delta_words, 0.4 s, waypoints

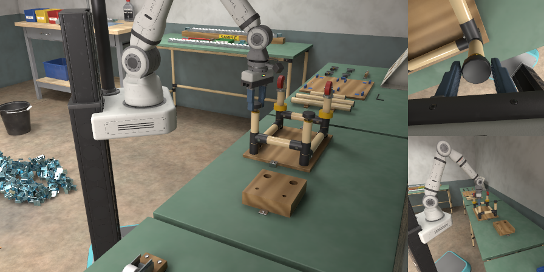R 168 423 1212, -1 100 0, -74 -1 -67, 43. Base. Camera 614, -1 40 92, 100 2 0

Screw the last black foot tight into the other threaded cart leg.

R right 0 tipnear 1 cw 52 close 11 B500500499
